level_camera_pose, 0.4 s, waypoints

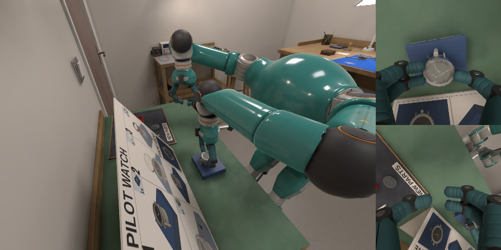R -26 337 631, 0 100 -1, 97 -1 -24, 17, tips 0 -18 130, 12 16 131, -12 17 131. L 46 433 423, 0 100 0, 15 0 -99, 39, tips 0 30 129, 12 -26 130, -12 -26 130. Base. Camera 479, -3 57 82, 100 5 0
R494584408500600499597499476017t500500500i500500500m500500500 L512608356500600500515500401039t500500500i500500500m500500500 B500500500

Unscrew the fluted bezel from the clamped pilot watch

R493584408500600499597499476022t500497500i500503500m500503500 L511607355500600500505500400045t500504500i500496500m500496500
